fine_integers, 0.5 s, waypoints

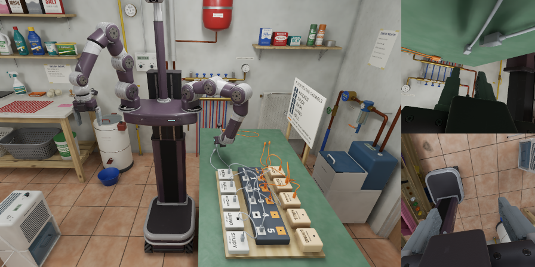R 286 -324 318, 0 0 -100, 0 -100 0, 94. L 39 357 74, -80 -17 -57, 21 -98 0, 27. Base. Camera 1301 241 823, -88 0 -48, -1 100 1
28561,-32365,31819,31408,2,17,9400,3891,35690,7393,26931,2863,-14003,2743,0,0,0

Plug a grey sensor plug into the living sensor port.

28471,-32376,31825,31390,2,44,9400,3709,35548,5326,27026,2872,-13924,2743,19,-1,0
